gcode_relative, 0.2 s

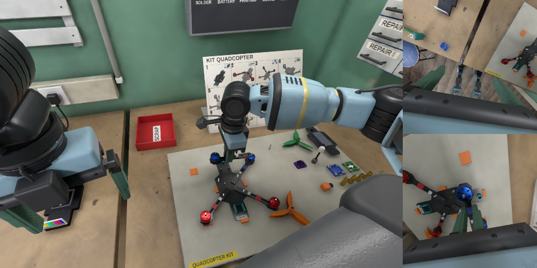R 484 -277 906, 0 0 -100, 97 -24 0, 13. L 359 68 1098, 0 0 -100, 0 -100 0, 110. Base. Head -25 43. Camera 163 -35 1370, 66 -31 -68, -42 -91 0

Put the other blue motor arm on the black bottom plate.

T1 G91 G1 X4.2 Y40.3 Z-9.3 A0.1 B0.0 C-19.2 S0.0
